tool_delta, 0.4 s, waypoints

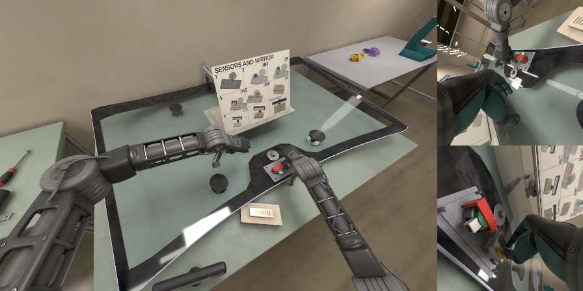R 374 627 393, 57 76 31, -45 -2 89, 0, tips 13 37 123, 16 57 125, 7 44 67, -10 41 59. L 81 551 385, -4 90 43, -99 1 -10, 51, tips 15 -14 124, 21 -79 125, 4 -80 126, -13 -80 122. Base. Camera 1570, 0 80 60, 100 0 0

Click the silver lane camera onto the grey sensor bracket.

R496496489501501499500t502497501i500500500m500500502r500500502 L502501500500500500499t500500500 B500500500
